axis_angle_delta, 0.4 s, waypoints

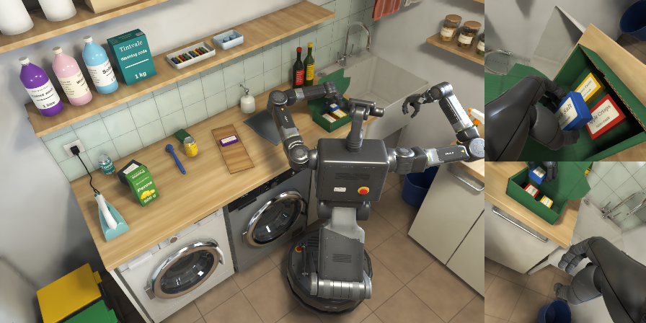R 413 -344 203, 0 0 -100, 81 58 0, 25, tips 15 27 125, 24 67 125, 6 67 125, -10 40 66, -22 39 60. L 583 32 124, 28 24 -93, -65 76 1, 47, tips 14 -15 124, 21 -76 126, 5 -76 125, -12 -76 122, -27 -73 109. Base. Camera -1114 263 1401, 69 13 -72, 11 -99 -8

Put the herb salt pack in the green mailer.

right position: 0.0 0.0 0.0; gripper: 2.5; thumb: 0.0 0.0 0.0; index: 0.0 0.0 0.0; middle: 0.0 0.0 0.0; ring: 0.0 0.0 0.0; little: 0.0 0.0 0.0
left position: 0.0 0.0 -1.6; rotation: -0.01 -0.76 -0.65 0.7; gripper: 3.2; thumb: -0.1 -1.5 -0.2; index: 0.0 0.8 -0.1; middle: 0.0 0.5 -0.1; ring: 0.0 0.2 0.0; little: 0.0 0.0 0.0
base: 0.0 0.0 0.0
